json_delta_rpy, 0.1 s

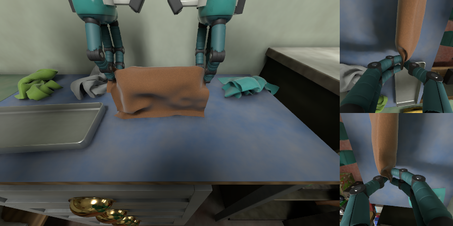R 453 -80 931, -14 0 -99, 99 1 -14, 1, tips 0 -24 144, 12 -4 144, -12 -7 143. L 458 127 933, -12 0 -99, -99 0 12, 0, tips 0 23 144, 12 5 144, -12 5 144. Base. Head 0 43. Camera 191 0 1049, 73 0 -68, 0 -100 0

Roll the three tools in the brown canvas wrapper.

{"right": {"position": {"x": -4.7, "y": 0.0, "z": -5.9}, "grip": 0.00}, "left": {"position": {"x": -4.6, "y": 0.3, "z": -5.6}}}
